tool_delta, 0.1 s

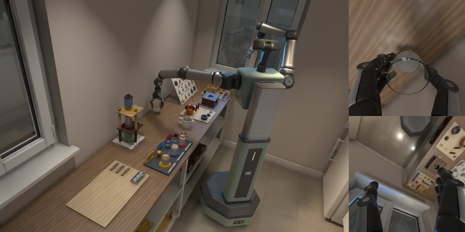R 793 637 2208, 0 100 0, -98 0 -17, 126, tips 0 -75 145, 23 74 147, 0 74 147, -23 74 147. L -62 1126 2018, 1 100 -6, -99 0 -17, 65, tips 0 43 145, 23 -32 146, 0 -40 147, -23 -32 146. Base. Camera 1198, 5 52 85, 100 -9 0

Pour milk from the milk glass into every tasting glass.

R501500500 L499502505499500500486t500479496i500511498m500514498r500509498 B500500500
